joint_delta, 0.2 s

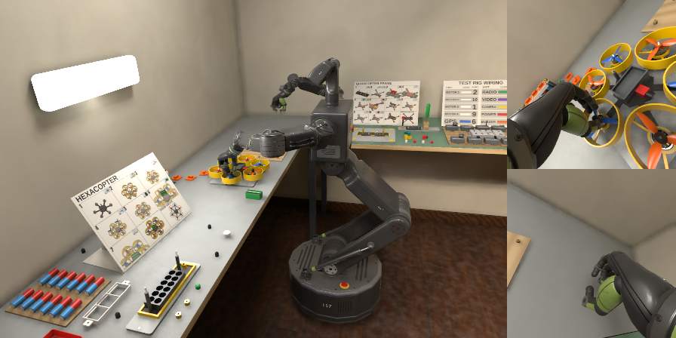R joints 92 86 -64 124 74 -92 54, 398 -393 1010, 1 0 -100, 94 -34 1, 11, tips 17 29 106, 18 65 108, 6 44 74, -10 40 66, -21 39 59. L joints 117 67 -122 120 -110 46 -139, 473 248 886, 5 -1 -100, -94 34 -5, 20, tips 19 -27 125, 24 -62 126, 6 -62 126, -10 -40 66, -22 -39 59. Torso joints 319. Base. Camera -224 1731 1590, 33 -86 -39, -94 -33 -8

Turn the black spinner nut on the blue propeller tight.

R500500500500500500500499t500500500i499500500m500500499r500500500l500500500 L502518499493511497470494t494494498i500501499m500500500r500500500l500500500 B500500500
